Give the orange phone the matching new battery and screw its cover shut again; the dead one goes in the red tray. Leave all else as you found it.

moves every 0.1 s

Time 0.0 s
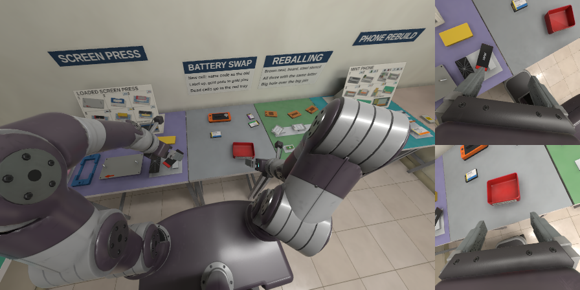C554 R546653333480580557598520506094e548541282 L452631330522592532587496452094e447532259

hold
B504497500
B515491500
R501500501 B529483500
L501501505 B541476500
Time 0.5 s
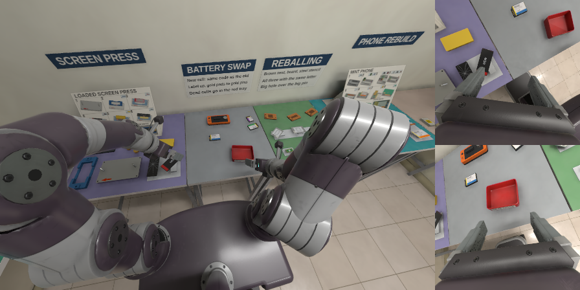C554 R547652334480579558598520506094e549541285 L452630331522592533587496452094e448532262

B545472500
B543474501
B534479501
B521488500
hold
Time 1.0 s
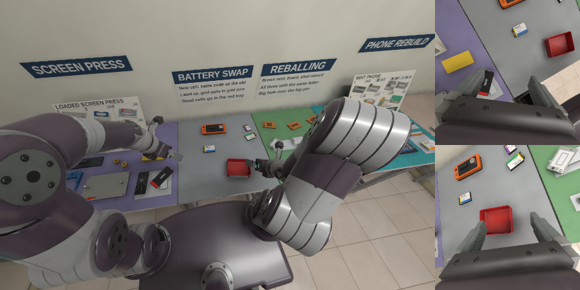C555 R546654331480580557598520506094e548541280 L451631329522592532587496452094e446532256

hold
hold
hold
hold
L501500502
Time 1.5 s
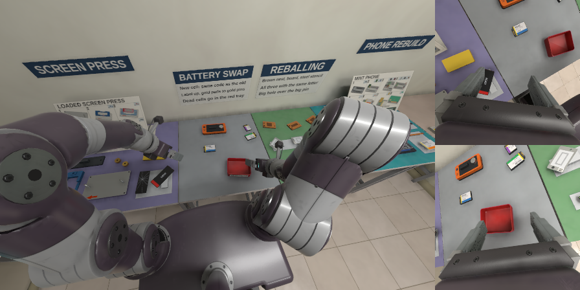C554 R547653333480580557598520506094e549541282 L452631330522592532587496452094e447532259

hold
R499499499
hold
hold
L502501503501503501472
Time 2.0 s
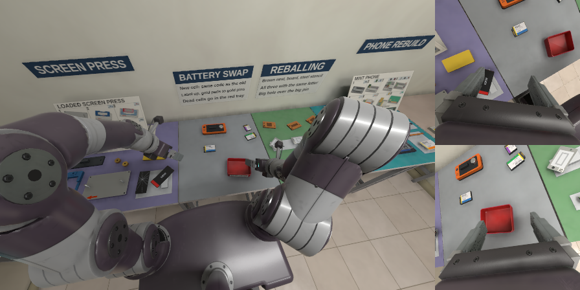C554 R546653333480580557598520506094e548541282 L452631330522592532587496451094e447532259

L504503507502506503500
L506505512503510506500
L508507516504514507500
L510508519505516508500
L510508520505516508500
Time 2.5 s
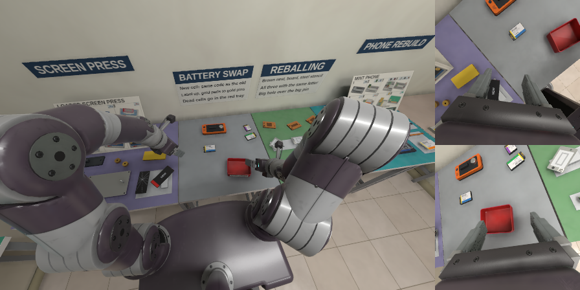C554 R546653333480580557598520506094e548541282 L456634338518592533574509433066e448533266

L510507520505517509500
L510507520505517509500
L510508520505517509500
L510508519505516508500
L510508520505516508500
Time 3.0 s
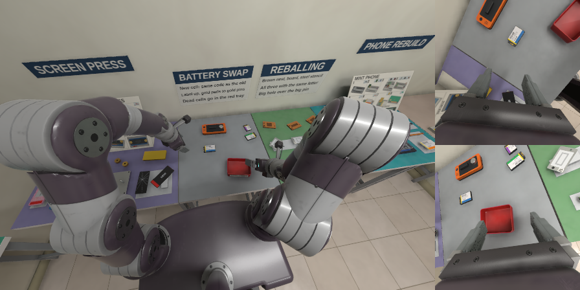C554 R546653333480580557598520506094e548541282 L461639348514592536548525416066e450537277

L510507520505517509500
L510507520505517509500
L510508519505516509500
L510508519504516509500
L510507519504516510500
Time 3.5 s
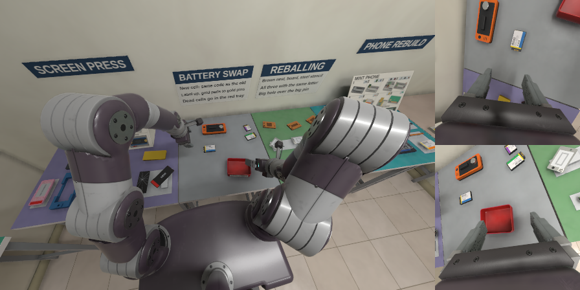C554 R546653333480580557598520506094e548541282 L466643359510592539515537408066e453541286

L510507519504516510500
L510507519505516509500
L510507520505516509500
L509507520504516510500
L509507519503516510500
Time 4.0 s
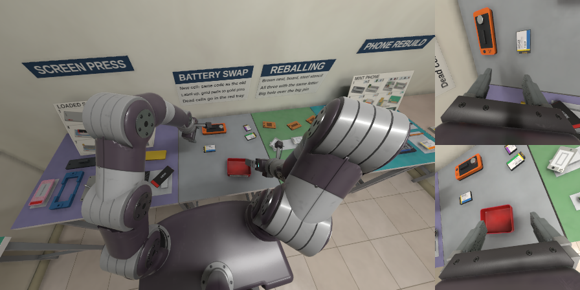C554 R546653333480580557598520506094e548541282 L471648370505591542481542411066e458547295

L510508519504516510500
L510507519504516510500
L510507519504516511500
L509507519503515511500
L509508519503516511500
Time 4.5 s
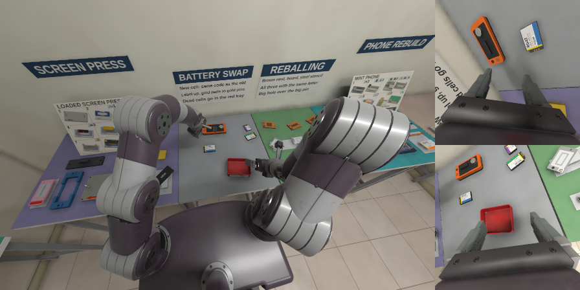C554 R546653333480580557598520506094e548541282 L476652379501589545452540422066e462554302

L509507520503516511500
L509507520503516511500
L510507519503515511500
L510507519503515511500
L509506519503516511500
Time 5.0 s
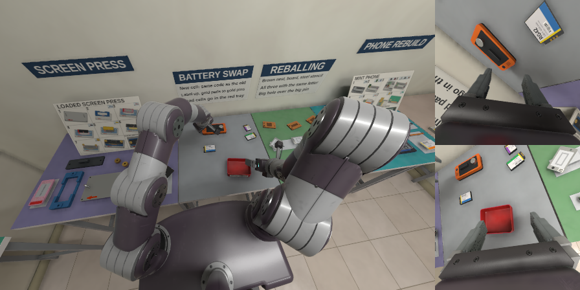C555 R546653333480580557598520506094e548541282 L481657391496587550423529443066e467563309

L509507519503516511500
L510507519502515512500
L510507519502515512500
L509506519502515512500
L509507519502515512500
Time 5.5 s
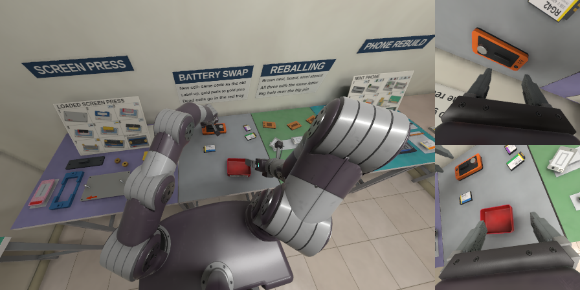C555 R546653332480580557598520506094e548541282 L486661402492584553406511468066e471574315

L509509519503514511500
L508511517503513510500
L505514510501509507500
L502515505501504503500
L500509501
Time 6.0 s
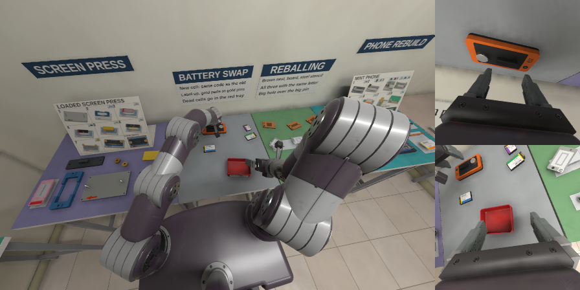C555 R546653332480580557598520506094e548541282 L489667408491582556401500484066e474585319

hold
hold
hold
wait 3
R499498498 L499498498
hold
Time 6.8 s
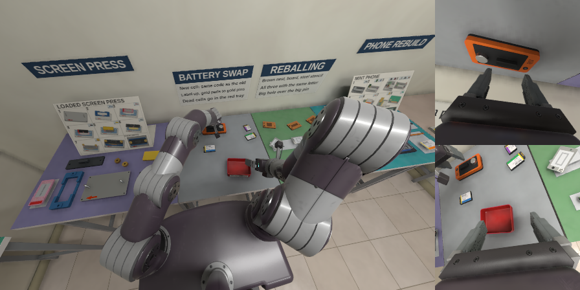C555 R546653332480580557598520506094e548541282 L489668408491582557401500484066e474585319

hold
hold
R497500502498502499460 L500505502500502500491
R495500505497505497460 L500511506500503500500
R493499511495508495460 L500515507500503500500
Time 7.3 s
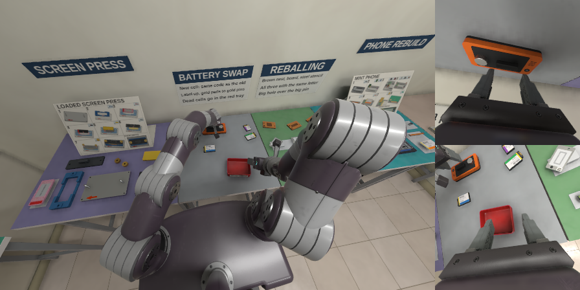C555 R545653334485582556599517501051e546540281 L489671410492582556401500486057e474588320

R490499514493511493477 L500515506500503500500
R488500515491512494500 L501513503
R487500514489512497500 L500511501
R486500512487511502500e494498519 L500507499e500507501
R484500510486509505500 L500502499501500500460
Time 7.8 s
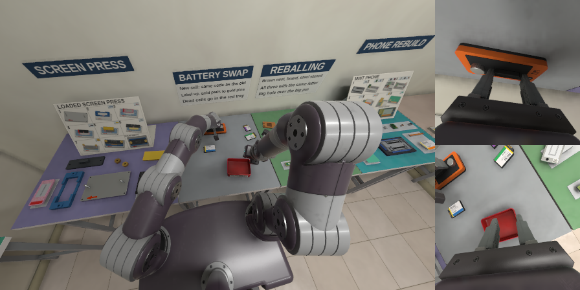C554 R539654342499592539597510479037e541541283 L490678411493582557401500489057e474595322

R486501511485508505500 L500500499500500500460
R487501510484508503500 L499499499500500500460
R487500510484509502500 L499492499500500500490
R488500510484509502500 L499483497500500500490
R488500509485509501500 L497476487500497499490
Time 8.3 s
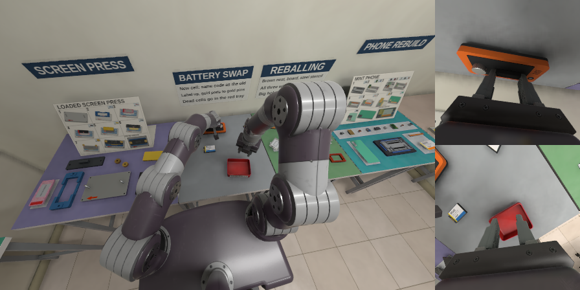C555 R533655346499599514593506463037e538542296 L490675411493582557401500489048e474593321

R489501507487508500500 L495476473500494500500
R493506504491505500500 L492483459500491500500
R497511501496505500500 L490491448500489500500
R499509500499522500500 L489498442500488500500
R499503499500542500500 L488499440500487500500
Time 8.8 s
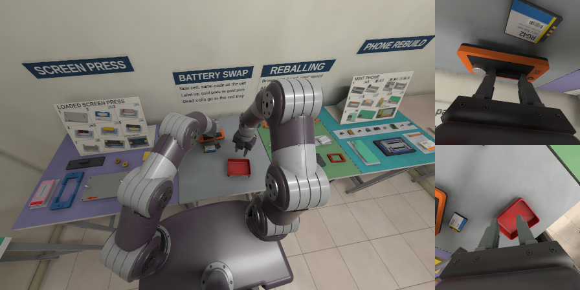C555 R530659349500600499579500439037e536546306 L486669387483582555404500471048e475574311

R499499499501555501500 L488499439500487500500
R499498499501557501500 L488499440499487500500
R499499499500558500500 L488499441499487500500
R499499499500558500500 L488499441500487500500
R499499499500557500500 L489499441500487500500
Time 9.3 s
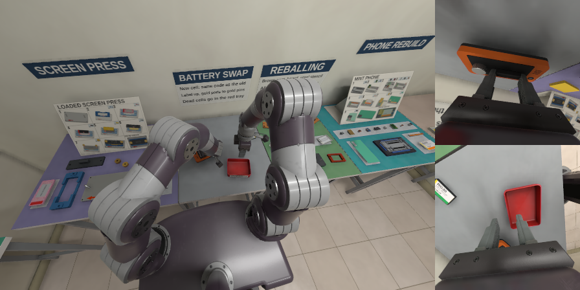C555 R530659349500600500498500400037e536546307 L481669360473582551412500453048e477564296

R500499499500557501500 L489499441500487500500
R500499499500558501500 L489501443499488500500
R499499499500558501500 L490503447499489500500
R499499499500557500500 L493508464500492500500
R499499499500555500500 L496513482
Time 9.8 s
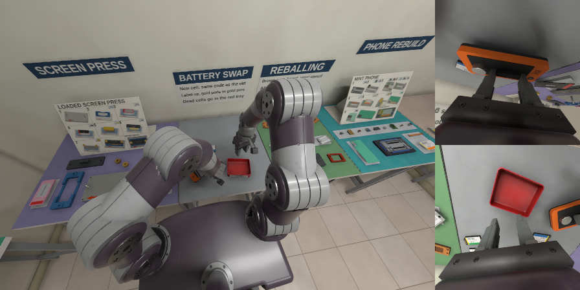C554 R530659350500600500409500460037e536547307 L477672334463582544423500436048e479561285

R500499499500537500500 L498511494
R500499499500515500500
L500499498500499499500
R499499499
hold
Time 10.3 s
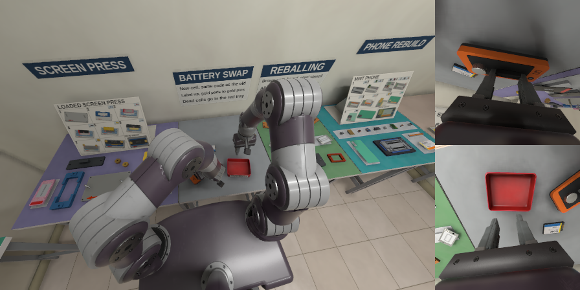C555 R530659349500600500402500481037e536546307 L476674333463582544424500435048e480563286

hold
R500499499501523500500 L499502500
R500499498501546501500 L500506499
R499499498500557501500 L500509499
R499499499500557501500 L500508499501501500500
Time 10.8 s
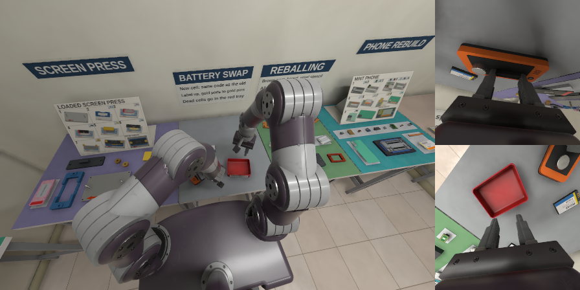C555 R530659349500600500406500533037e536546307 L476677333463582544424500435048e481565287

R499499499500558500500 L500504499
R500499499500558500500 L500503499500501499510
R500499499500558501500 L499503499500500499508
R500499499500554501500
R499499499500535500500
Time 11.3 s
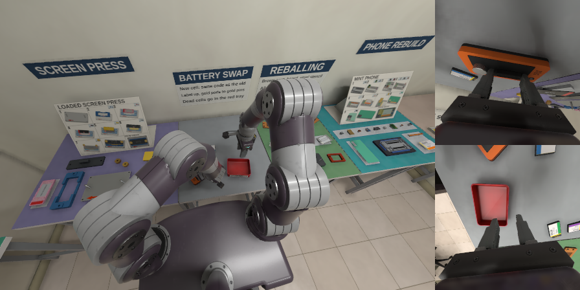C554 R530659350500600500479500598037e536547307 L476677333463582544423500436056e481566287

hold
hold
hold
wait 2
L499493499
L499483498499499499534
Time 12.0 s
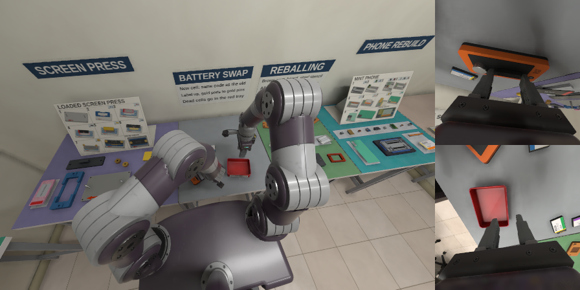C555 R530659349500600500490500600037e536547307 L476676333463582544423500436056e481565287

L498478497498496494500
L497482495496492489500
R499499499 L496490494495489486500
R498499499 L495497493494488486500
R492500498 L495500493493487486500
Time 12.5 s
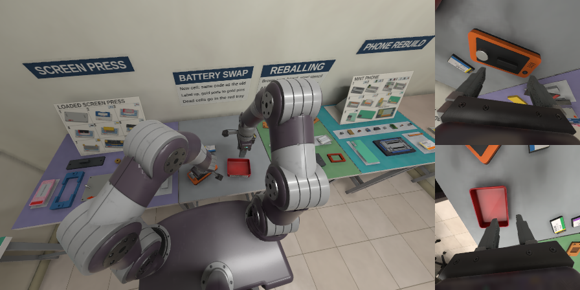C554 R530659349500600500490500599037e536547307 L475670331475591532436509424090e473556285

R483502495 L496500493493487486500
R470504492 L496500493493487486500
R459505490 L496500493493487487500
R452505489500500501500 L496500493493487487500
R450506488 L496500493494486487500
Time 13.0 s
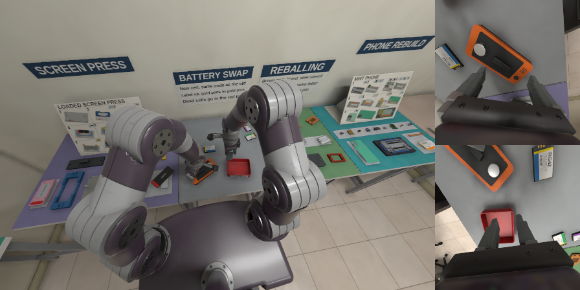C555 R512661345501600500490500600037e528548306 L473670328493598516459512410090e467551289

R450507488 L496500494497485487500
R450507488 L496499495500485487500
R454506488 L495498496505485490500
R459507490 L495499497509486492500
R472510493e488505501 L496498497511486492500e492501487
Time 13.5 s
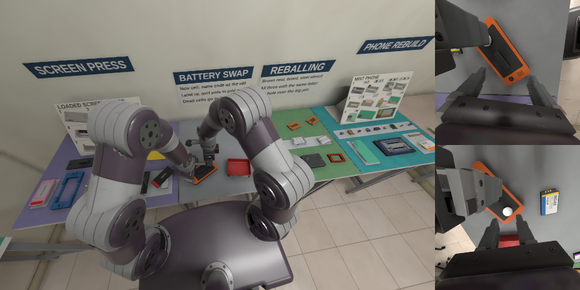C555 R489666340501600500490500599037e515552306 L471670326507597523487524404090e461548290

R486512496 L495498499512486493500
R495509498 L496498499512486492500
L496497499511487490500
R500501499 L496498497508488487500
L496498496504489485500
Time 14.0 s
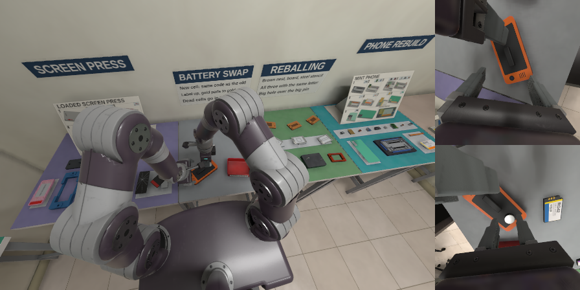C554 R487668339500600500490500600037e511553307 L469668325516589543516541410090e458548287

L497498496501489483500
L497498496500490482500
L498498496499491482500
L498498496498492482500
L497498496497492482500
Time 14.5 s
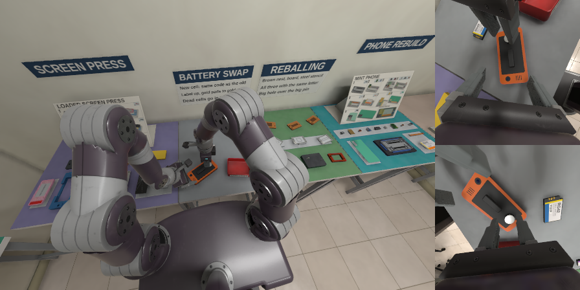C554 R487668339500600500490500600037e511554307 L468667324534582546541531414090e448551292

L497498496497492482500
L497498496497492482500
L497498495497493482500
L497499495497493482500
L498500496497493482500
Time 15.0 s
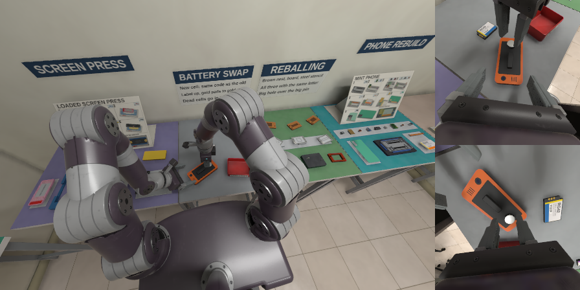C554 R487668339500600500490500600037e512554307 L466666322554569549561507421090e434557297

L498507498498495487500
L499514499499498494500
L501512499
L501505499500500500500
hold
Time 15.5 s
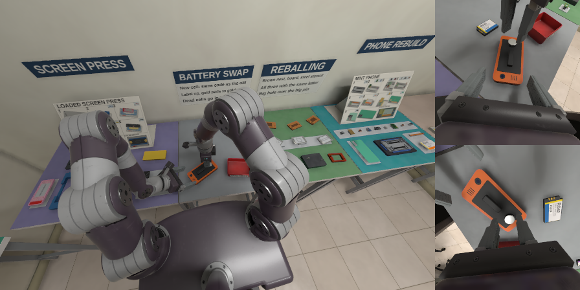C555 R487668339500600500490500600037e512553307 L466671321559564549564500423090e427565302

hold
hold
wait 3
R502499499 L502499500
hold
hold
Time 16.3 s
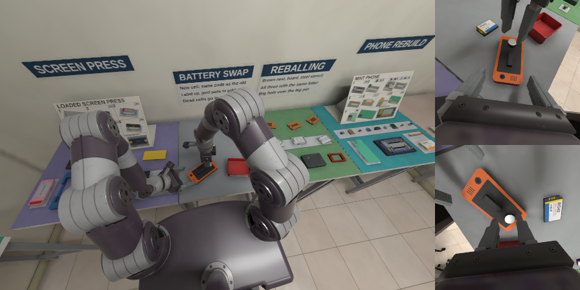C555 R487668339500600500490500599037e512553307 L466671322559564549564500423090e428565302

R501500500
hold
R502500500 L503501500
R504502501 L509505503
R506505502 L513509506500499499500
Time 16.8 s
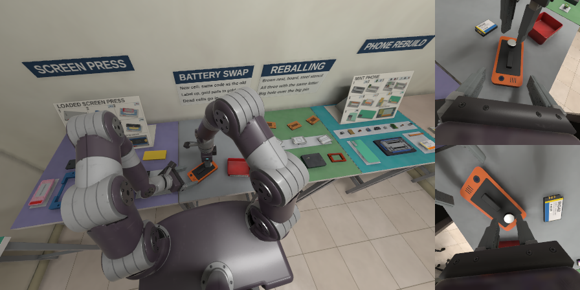C554 R488668340500600500490500599037e512554308 L467672323559564549564501423090e430566304

R507506503 L513512507
R506505502 L510513505
R503502501 L505513502
L501511499
hold
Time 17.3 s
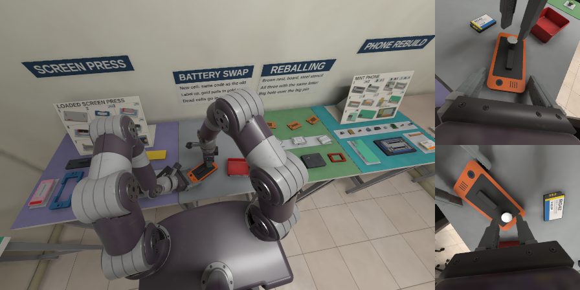C555 R490671341500600500490500600037e512555309 L471679325559564550565500424090e433574309

L500501499
hold
L501499499500500500460
L501499499500500500460
L500499499500500500460
L500499499500500500490
L500499499500500500490
L500499499500500500490
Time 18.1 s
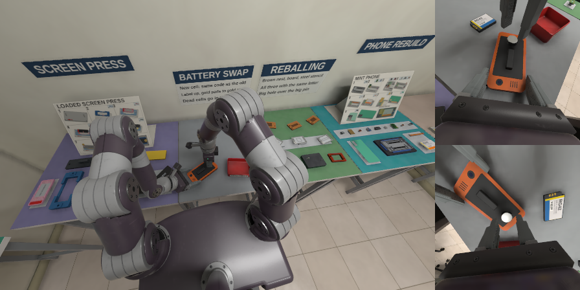C555 R490671341500600500490500600037e512555309 L471679325559564550565500424078e433574309

hold
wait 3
R500507498
R500514497501500501497
R500517497
R500514498500499500500
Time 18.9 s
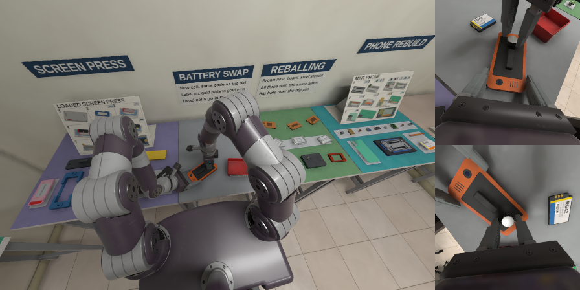C555 R490676340500600500490500599034e511558311 L471679325559564550565500424078e433574309

R500507499
R501502499500496500482
R501500499501479500500
R501500499501458500500
R501500499500447499500
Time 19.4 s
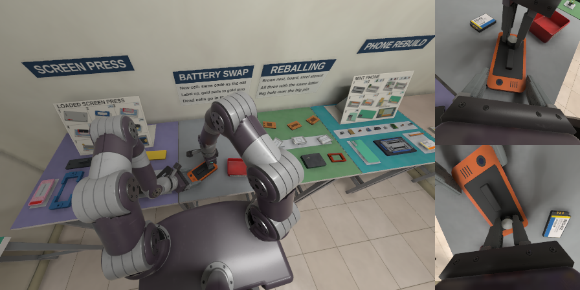C555 R489678340499600500452499588024e510559312 L471679325559564550565500424078e433574309

R501500499500445499492
R501500499501445499500
R501500499500445499500
R501500499500445499500
R501500499500445499500
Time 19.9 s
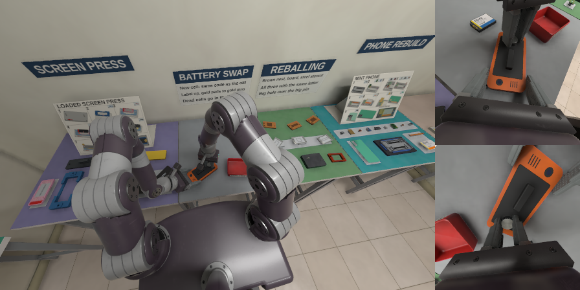C555 R489678340499600500400499508024e510559312 L471679325559564550565500424078e433574309

R501500499501445499500
R501500499501445499500 L501499500
R501500499501445499500
R500500499501445498500
R500500499501446498500
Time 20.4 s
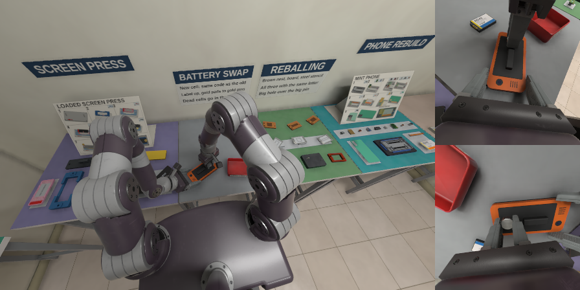C555 R490678340499600500439500421024e510559312 L471679325559564550565500424078e433574309

R500500499501445499500
R500500499501446499500
R500500499501445499500
R500500499501444499500
R500500499501445500500
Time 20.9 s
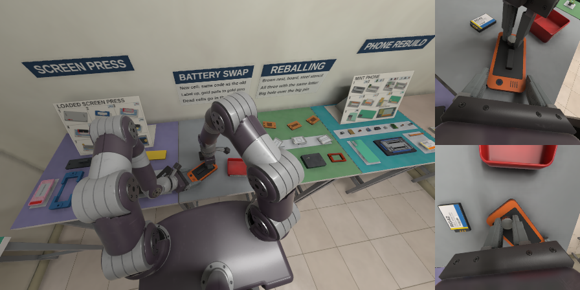C555 R490677340500600500522500403024e510559312 L471679325559564550565500424078e433574309

R500500499501445500500
R500500499501445500500
R500500499501445500500
R500500499501449500500
R500500498501467500500
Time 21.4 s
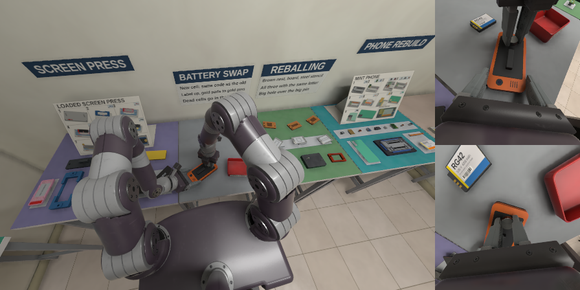C555 R490677340500600500593500464024e510559312 L471679325559564550565500424078e433574309

hold
hold
hold
R501501498500508501511
R501500498499516501500
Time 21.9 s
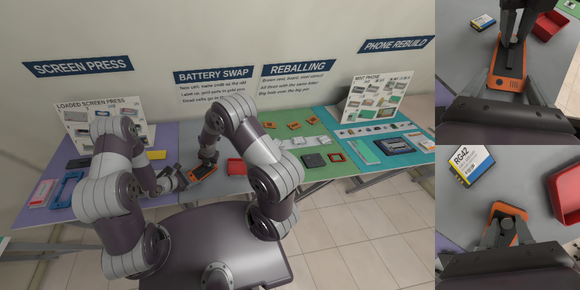C555 R490678340500600501595500467035e510559312 L471679325559564550565500424078e433574309

R500495499499521501500
R500490500500524500500
R500492500500536500500
R500496499500549501500
R501499499500556501500
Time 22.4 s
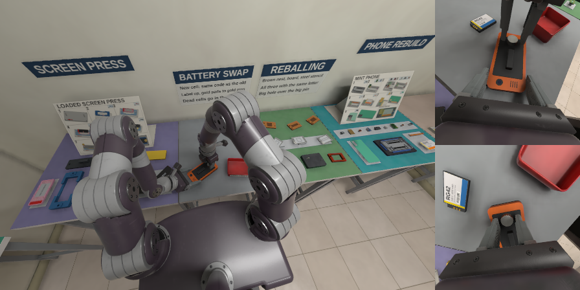C555 R490675340500600501556501417035e511558311 L471679325559564550565500424078e433574309

R501499499499557501500
R500499500499558501500
R500499500499558501500
R501500499500558500500
R501500499500558500500
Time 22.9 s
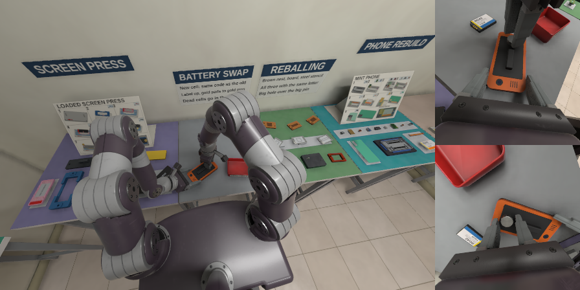C555 R490675340500600501456501410035e511558311 L471679325559564550565500424078e433574309

R500499499499558501500
R500499499499557501500
R501499499500558501500
R501499499500558501500
R500499499500557501500
